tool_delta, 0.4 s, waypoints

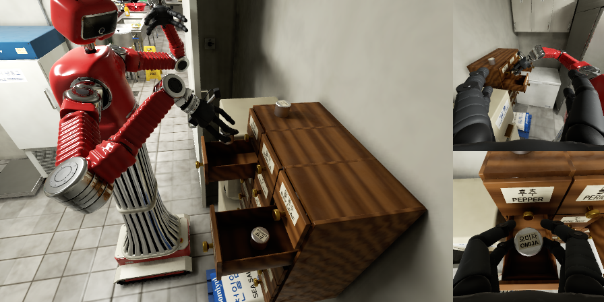R 24 431 623, 76 64 12, 16 0 -99, 40, tips 18 -28 147, 18 28 147, -18 29 147, -18 -29 147. L -231 195 990, 34 18 -92, -94 4 -34, 126, tips 18 74 147, 18 -74 147, -18 -74 147, -18 74 147. Camera 1848, 2 64 76, 100 -3 0

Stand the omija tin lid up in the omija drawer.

R469500536500500500501t500500500i500500500m500490497r500511498 L500500500
